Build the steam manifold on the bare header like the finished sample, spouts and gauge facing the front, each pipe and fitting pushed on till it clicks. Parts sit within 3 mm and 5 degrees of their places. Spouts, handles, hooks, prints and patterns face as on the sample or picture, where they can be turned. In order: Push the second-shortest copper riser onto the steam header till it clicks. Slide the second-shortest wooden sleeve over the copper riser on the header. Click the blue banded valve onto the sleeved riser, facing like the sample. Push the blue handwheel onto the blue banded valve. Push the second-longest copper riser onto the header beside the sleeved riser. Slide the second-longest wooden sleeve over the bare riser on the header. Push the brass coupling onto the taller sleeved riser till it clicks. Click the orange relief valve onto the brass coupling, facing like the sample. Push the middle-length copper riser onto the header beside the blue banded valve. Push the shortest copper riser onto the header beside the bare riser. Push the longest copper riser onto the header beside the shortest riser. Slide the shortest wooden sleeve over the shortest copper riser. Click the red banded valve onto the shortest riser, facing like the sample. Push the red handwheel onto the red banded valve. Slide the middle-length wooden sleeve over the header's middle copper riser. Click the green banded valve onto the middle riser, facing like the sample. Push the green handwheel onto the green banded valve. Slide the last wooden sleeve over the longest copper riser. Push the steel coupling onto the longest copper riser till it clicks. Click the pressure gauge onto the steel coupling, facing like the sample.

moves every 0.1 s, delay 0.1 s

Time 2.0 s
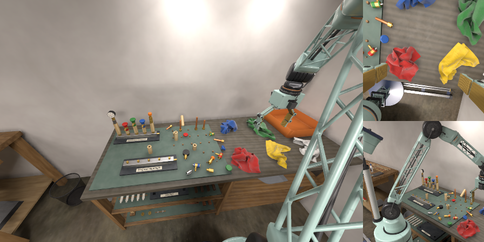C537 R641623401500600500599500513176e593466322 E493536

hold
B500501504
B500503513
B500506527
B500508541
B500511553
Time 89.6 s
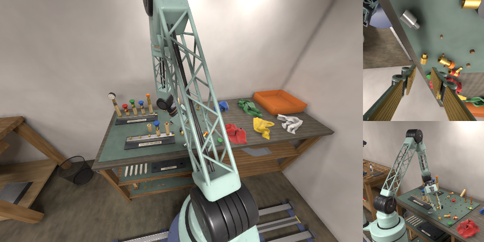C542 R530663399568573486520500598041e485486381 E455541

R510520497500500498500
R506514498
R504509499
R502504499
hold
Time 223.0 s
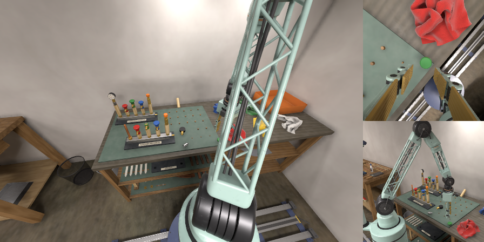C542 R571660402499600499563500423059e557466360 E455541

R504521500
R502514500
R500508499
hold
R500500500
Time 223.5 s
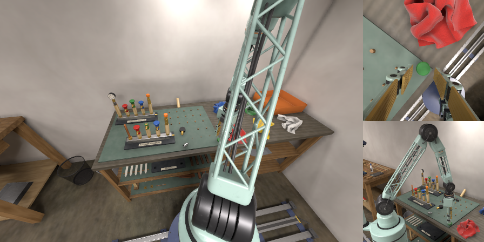C542 R573670402500600499564500423059e561473369 E455541

hold
hold
R500503500
R500507501501499500500
R500512501
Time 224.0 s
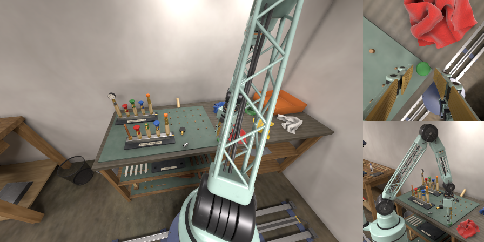C542 R573671402500600500564500423059e561474369 E455541

R500515501
R500516501
R500514501
R500509500
R500506500
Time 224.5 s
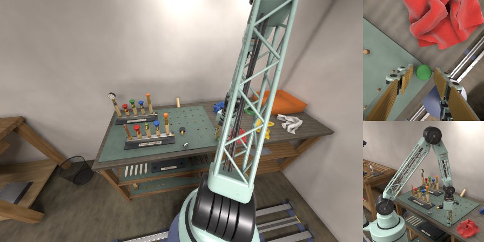C542 R573679402500600500564500423059e563479375 E455541

R500503500
hold
hold
R500499500500500500460
R500500500500500500460
R500500500500500500460
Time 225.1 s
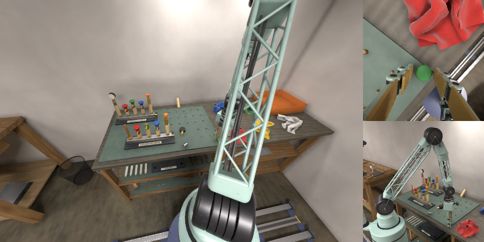C542 R573680402500600500564500423059e564480377 E455541

R500500500500500500460
R500500500500500500490
R500500500500500500490
R500500500500500500490
hold
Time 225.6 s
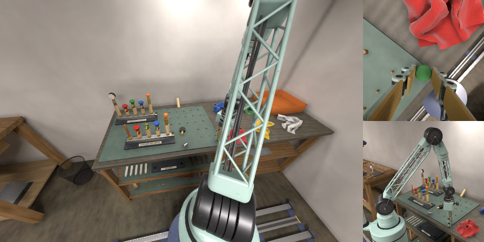C542 R573680402500600500564500423041e564480377 E455541

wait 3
R500495500
R500490500
R498481499
R495474497
R485469490499499500500
R474468485
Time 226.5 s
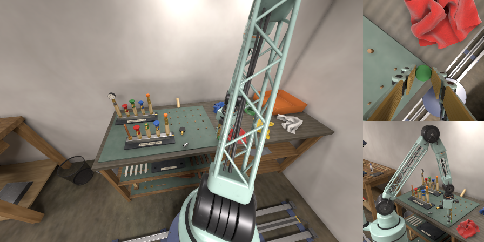C542 R572672402500600501564500423041e561474370 E455541

R463470483499498500500
R457472483499497501500
R453476484499496501500
R452478485499496502500
R450479488499496502500
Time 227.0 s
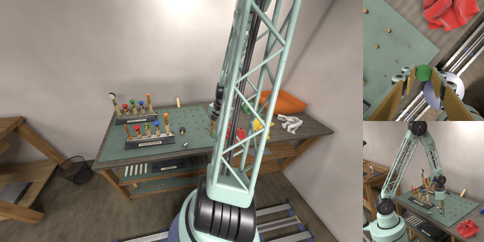C542 R554657394502600501567499426041e544461355 E455541

R449480490499496502500
R448482492499496503500
R448482493499496503500
R447483495499496503500
R447483496499496503500
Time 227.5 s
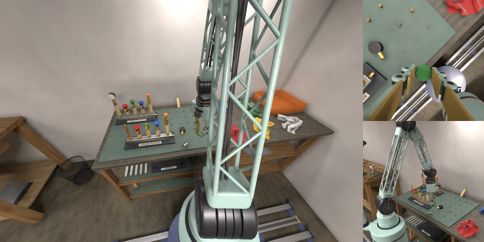C542 R527646389502600501572499431041e525453342 E455541

R447484499499496503500
R446484500499496503500
R446485502499496503500
R446485503499496503500
R446485505499496503500
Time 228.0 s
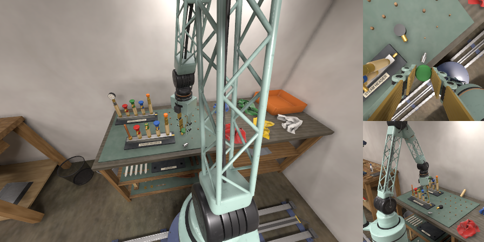C542 R500637388503600501577499436041e512450332 E455541

R446486507499496503500
R446487509500496503500
R446488510500497503500
R446489512499498503500
R447490514
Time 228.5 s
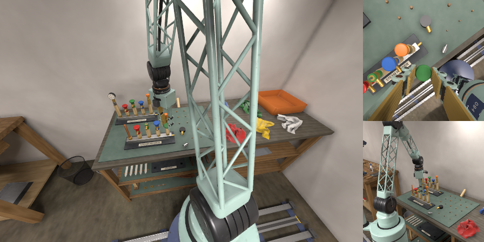C542 R472630392503600502581499441041e500450328 E455541

R448491516500499503500
R451492516
R458496515
R464499515
R472503513
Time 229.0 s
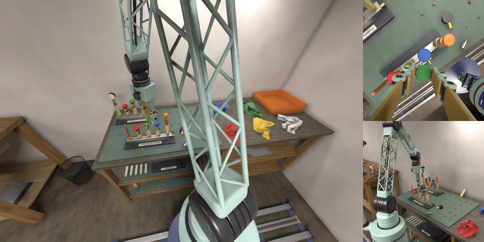C542 R447625399502600501582499442041e489453331 E455541

R479505511
R487507507
R493507504
hold
R500501500
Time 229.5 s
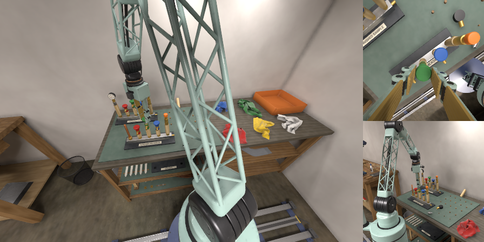C542 R437628404500600501582500442041e483457337 E455541

hold
hold
R500503501499500499500
R500506501498500499500
R500509502
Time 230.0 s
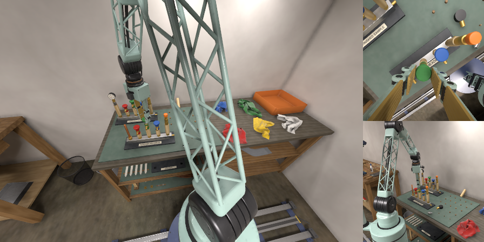C542 R437628404500600501582501442041e483457337 E455541

R500508501499500500500
R500507500
R500507500
R500508500
R499509500
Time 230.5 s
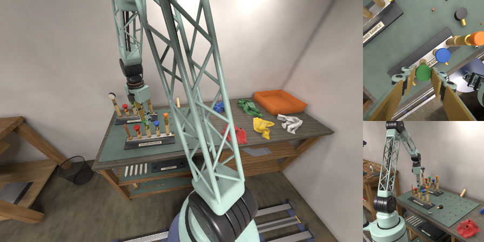C542 R437632404501600499582499442041e481460341 E455541

R500509500
R500510499
R500513499
R500516499
hold
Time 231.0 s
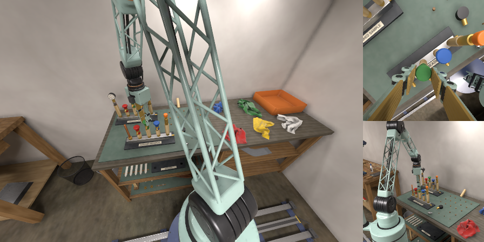C542 R437634405500600500582499442041e480460342 E455541

hold
R500508500
R500501500
R500499500500500500500
hold
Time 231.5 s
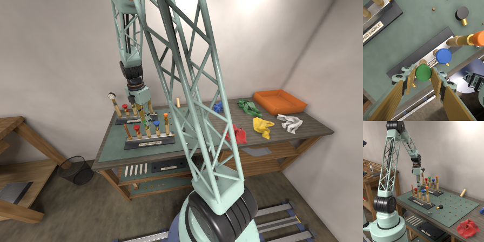C542 R437634404501600499582499442041e480460342 E455541

R500498500
hold
hold
R500498500500500500511
hold
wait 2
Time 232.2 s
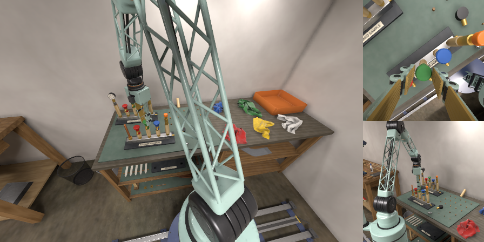C542 R437634405501600500582499442053e480460341 E455541

R500498500
R500493500
R500486500
R500478501
R503475507
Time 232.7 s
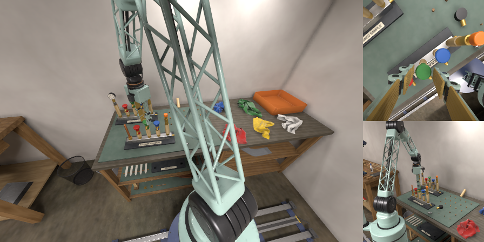C542 R437631404501600500582499442053e482459339 E455541

R507478516500499500500
R512486527500497499500
R516493537500494499500
R520501545501492499496
R523506550502489500500
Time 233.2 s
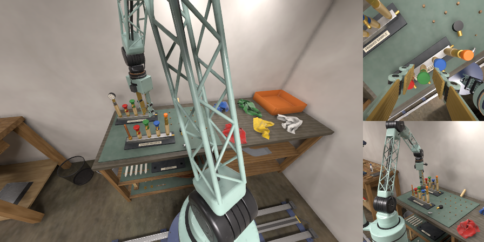C542 R441621415501600500584499446053e486458340 E455541

R523509550503488500493
R523511551504487499500
R523513551505487499500
R524514551505487499500
R524514551505487499500
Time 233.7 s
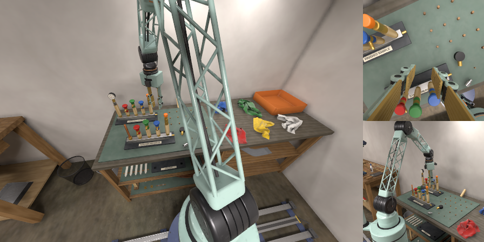C542 R453626441501600502594500466046e490465356 E455541

R522515551504487499500
R522516550504487499500
R523516551505487499500
R523517550505487499500
R523517550505487500500
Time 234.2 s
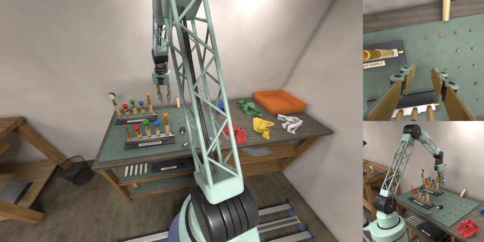C542 R466633467500600506599500489045e494476374 E455541

R523518550505488500500
R523517550505488500500
R522518549505489499500
R522519549504491499500
R521520548504495500500
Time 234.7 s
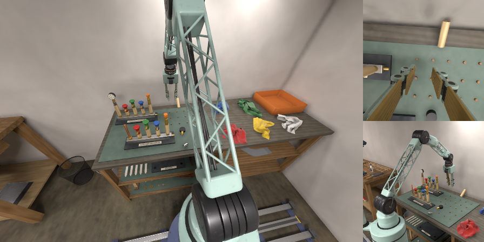C542 R477642493498599510599501511046e500490390 E455541

R521521547503498500500
R519521542
R515521537
R512518529
R508517522
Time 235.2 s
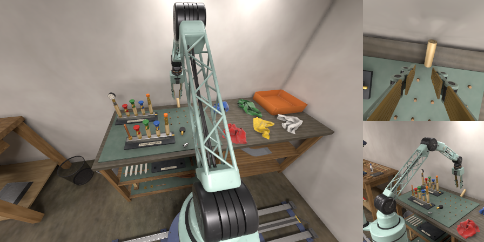C542 R488652516498599510599501516046e505508406 E455541

R505516514
R503512507
R501507503
hold
hold
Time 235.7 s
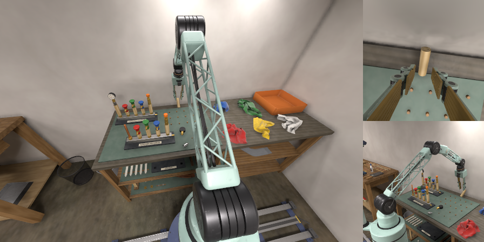C542 R491659522498599512599500516046e507515411 E455541

hold
R500505500
R499511501
R499520502
R499526502501499500500
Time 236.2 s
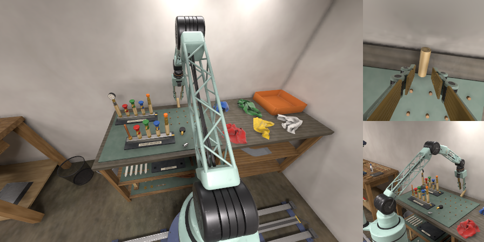C542 R490661523498599513599500516046e506516412 E455541

R500531502
R500532502
R499526503
R499522502
R500514501
